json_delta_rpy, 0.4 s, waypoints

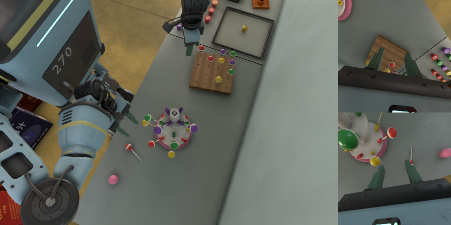R 327 -139 933, 51 -14 -85, -13 -99 9, 50. L 417 233 1011, -1 0 -100, -48 88 0, 50. Base. Camera 532 -232 1609, -13 29 -95, 93 37 -1

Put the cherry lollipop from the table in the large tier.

{"right": {"position": {"x": -20.5, "y": -48.3, "z": -69.7}, "rotation": {"roll": 2.4, "pitch": -8.2, "yaw": -13.4}, "grip": 0.40}, "left": {"position": {"x": 0.6, "y": -0.7, "z": 0.2}, "rotation": {"roll": 0.1, "pitch": 0.0, "yaw": 0.0}}, "base": {"forward": -0.3, "left": -0.1, "turn_left": 0.0}}
